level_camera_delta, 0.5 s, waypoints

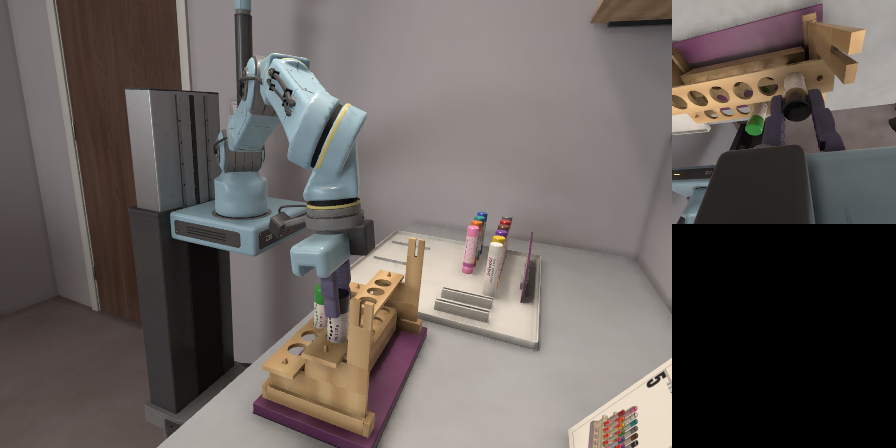R 16 225 449, 12 99 -6, -40 -1 -92, 25. Base. Camera 382, 1 28 96, 100 -4 0

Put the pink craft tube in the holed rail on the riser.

R500500500500500500515 B500500500
